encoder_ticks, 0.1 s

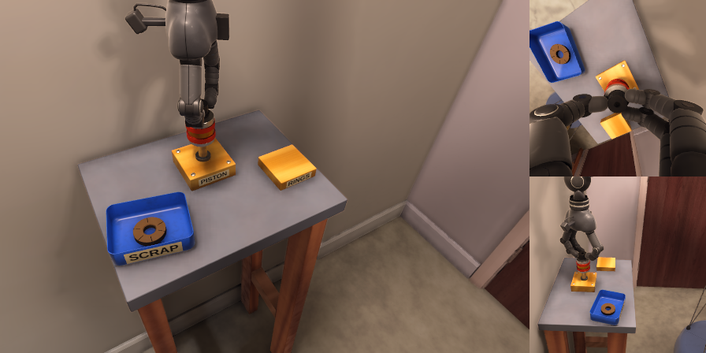R joints 130 6 -143 92 -41 39 -139, 837 -19 130, -1 0 -100, 69 -73 0, 21, tips 0 -25 159, 15 20 160, -15 17 161. Torso joints 599. Camera 428 280 476, 47 -54 -70, -72 -69 5
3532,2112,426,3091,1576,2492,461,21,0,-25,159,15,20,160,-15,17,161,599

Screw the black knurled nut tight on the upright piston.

3505,2135,480,3080,1499,2473,719,5,0,-15,155,15,13,157,-15,10,157,599
